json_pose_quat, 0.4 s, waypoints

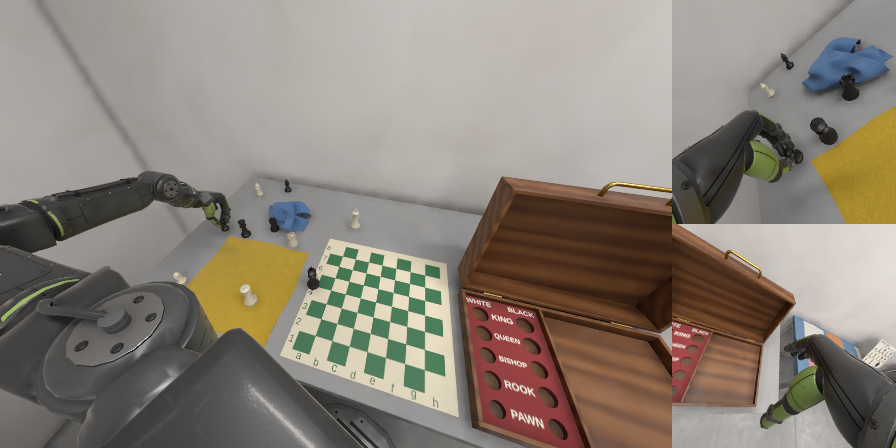R 410 -394 351, 0 0 -100, 100 0 0, 96, tips 15 -12 123, 21 106 124, 4 106 125, -13 107 122, -28 104 102. L 289 664 53, 0 0 -100, -93 -37 0, 6, tips 14 -34 124, 24 -56 125, 6 -54 125, -10 -41 59, -21 -41 54. Base. Head 37 43. Camera 86 51 538, 58 44 -68, 60 -80 0
{"right": {"position": [0.410, -0.394, 0.351], "rotation": [0.000, -0.707, -0.707, 0.000], "gripper": 0.096, "thumb": [0.015, -0.012, 0.123], "index": [0.021, 0.106, 0.124], "middle": [0.004, 0.106, 0.125], "ring": [-0.013, 0.107, 0.122], "little": [-0.028, 0.104, 0.102]}, "left": {"position": [0.289, 0.664, 0.053], "rotation": [0.000, 0.827, -0.561, -0.002], "gripper": 0.006, "thumb": [0.014, -0.034, 0.124], "index": [0.024, -0.056, 0.125], "middle": [0.006, -0.054, 0.125], "ring": [-0.010, -0.041, 0.059], "little": [-0.021, -0.041, 0.054]}, "base": [0.000, 0.000, 0.000], "head": [0.648, 0.752]}

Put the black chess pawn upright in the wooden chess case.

{"right": {"rotation": [0.001, -0.707, -0.707, 0.000]}, "left": {"position": [0.297, 0.651, 0.111], "gripper": 0.000, "thumb": [0.016, -0.040, 0.123], "index": [0.023, -0.052, 0.124], "middle": [0.006, -0.053, 0.124], "ring": [-0.010, -0.042, 0.058], "little": [-0.021, -0.041, 0.053]}}
